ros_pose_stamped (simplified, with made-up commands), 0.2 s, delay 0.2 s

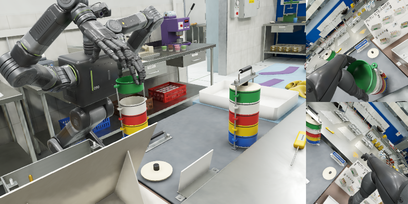R 551 -324 397, 0 0 -100, 100 0 0, 96, tips 15 -36 106, 21 130 107, 4 130 108, -13 130 105, -31 124 85. L 412 -114 286, 0 -2 -100, -99 17 0, 96, tips 15 15 122, 21 -109 123, 4 -106 125, -13 -103 122, -27 -100 104. Base. Camera 1108 -821 542, -59 73 -34, 79 61 -9
right_pose: {position: {x: 0.5508, y: -0.3238, z: 0.3972}, orientation: {x: 0.707, y: 0.707, z: 0.001, w: 0.000}}
right_gripper: {position: 0.0960}
right_thumb: {thumb_x: 0.0151, thumb_y: -0.0360, thumb_z: 0.1062}
right_index: {index_x: 0.0210, index_y: 0.1297, index_z: 0.1072}
right_middle: {middle_x: 0.0038, middle_y: 0.1301, middle_z: 0.1081}
right_ring: {ring_x: -0.0127, ring_y: 0.1304, ring_z: 0.1047}
right_little: {little_x: -0.0306, little_y: 0.1240, little_z: 0.0848}
left_pose: {position: {x: 0.4123, y: -0.1145, z: 0.2855}, orientation: {x: 0.646, y: -0.763, z: 0.008, w: 0.008}}
left_gripper: {position: 0.0960}
left_thumb: {thumb_x: 0.0145, thumb_y: 0.0151, thumb_z: 0.1218}
left_index: {index_x: 0.0210, index_y: -0.1094, index_z: 0.1226}
left_middle: {middle_x: 0.0038, middle_y: -0.1064, middle_z: 0.1254}
left_ring: {ring_x: -0.0129, ring_y: -0.1031, ring_z: 0.1219}
left_little: {little_x: -0.0275, little_y: -0.0997, little_z: 0.1045}
base: {forward: 0.0000, left: 0.0000, turn_left: 0.000}

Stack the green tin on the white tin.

right_pose: {position: {x: 0.5504, y: -0.3237, z: 0.3972}, orientation: {x: 0.707, y: 0.707, z: 0.001, w: 0.000}}
right_index: {index_x: 0.0210, index_y: 0.1297, index_z: 0.1071}
right_middle: {middle_x: 0.0038, middle_y: 0.1302, middle_z: 0.1086}
right_ring: {ring_x: -0.0126, ring_y: 0.1305, ring_z: 0.1046}
right_little: {little_x: -0.0310, little_y: 0.1255, little_z: 0.0835}
left_pose: {position: {x: 0.4115, y: -0.1150, z: 0.2676}, orientation: {x: 0.649, y: -0.761, z: 0.007, w: 0.008}}
left_gripper: {position: 0.0927}
left_thumb: {thumb_x: 0.0126, thumb_y: -0.0020, thumb_z: 0.1248}
left_index: {index_x: 0.0195, index_y: -0.0953, index_z: 0.1268}
left_middle: {middle_x: 0.0052, middle_y: -0.0976, middle_z: 0.1264}
left_ring: {ring_x: -0.0119, ring_y: -0.0978, ring_z: 0.1229}
left_little: {little_x: -0.0274, little_y: -0.0997, little_z: 0.1045}
base: {forward: 0.0000, left: 0.0001, turn_left: 0.000}
